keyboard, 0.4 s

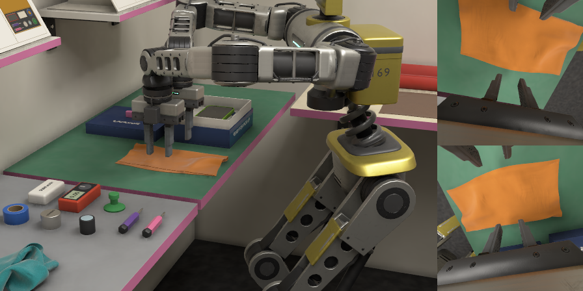R -94 582 1681, -2 100 -6, -95 1 33, 35. L -134 582 1564, 0 100 0, 95 0 -32, 35. Base. Camera 639, 0 34 94, 100 0 0

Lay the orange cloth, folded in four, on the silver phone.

R> d1 f16 L> d2 f17 w2
